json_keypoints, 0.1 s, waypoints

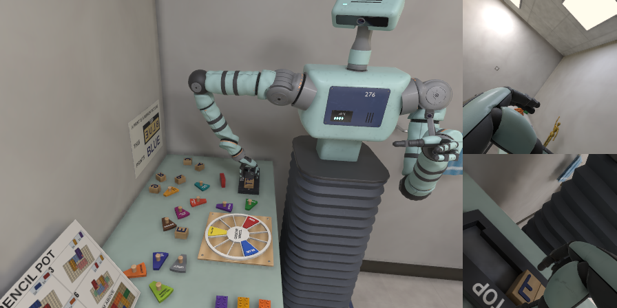R -121 -336 52, -5 -1 -100, -3 100 -1, 38, tips 13 5 105, 13 73 106, 6 37 58. L 456 8 480, 31 -95 4, -92 -31 -24, 81, tips 13 10 103, 18 -89 104, 3 -89 105. Base. Camera 1023 -324 710, -90 -8 -43, -10 99 3
{"right": {"points": [-114.4, -335.1, 172.3, -119.9, -365.2, 52.8, -121.8, -307.5, 52.2], "thumb": [13.2, 5.0, 104.7], "index": [13.2, 73.3, 105.7], "middle": [5.7, 37.4, 58.0]}, "left": {"points": [418.0, 121.4, 475.5, 409.4, -8.2, 467.7, 501.8, 23.2, 492.1], "thumb": [12.7, 10.3, 103.3], "index": [17.8, -89.0, 104.3], "middle": [3.4, -89.5, 105.3]}, "base": [0.0, 0.0, 0.000]}

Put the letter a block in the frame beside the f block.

{"right": {"points": [-123.1, -345.7, 190.3, -127.7, -375.4, 70.5, -129.3, -317.0, 70.3], "thumb": [13.4, 4.5, 104.6], "index": [13.2, 74.0, 105.7], "middle": [5.2, 36.9, 61.1]}, "left": {"points": [418.4, 121.4, 475.1, 409.9, -8.2, 467.4, 502.2, 23.3, 491.9]}, "base": [-0.2, -0.2, 0.001]}
